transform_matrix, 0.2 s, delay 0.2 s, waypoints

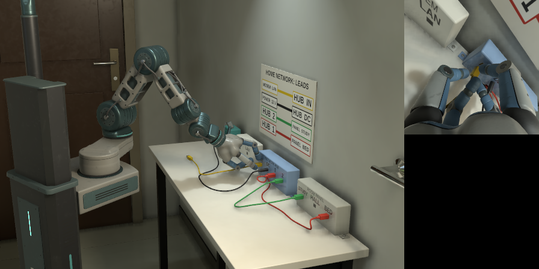R 492 -336 49, 66 -39 -64, -52 -86 0, 21, tips 0 -20 158, 34 0 158, 0 20 158, 12 0 137. Base. Camera -939 -1351 666, 72 63 -28, 66 -75 0
matrix: 0.551 -0.516 0.656 0.492 -0.333 -0.857 -0.394 -0.336 0.765 -0.001 -0.644 0.049; gripper: 0.021; thumb: 0.000 -0.020 0.158; index: 0.034 0.000 0.158; middle: 0.000 0.020 0.158; ring: 0.012 0.000 0.137
base: 0.000 0.000 0.000

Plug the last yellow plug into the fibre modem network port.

matrix: 0.551 -0.516 0.656 0.479 -0.333 -0.857 -0.394 -0.321 0.765 -0.001 -0.644 0.069; thumb: 0.000 -0.021 0.158; ring: 0.011 0.000 0.137
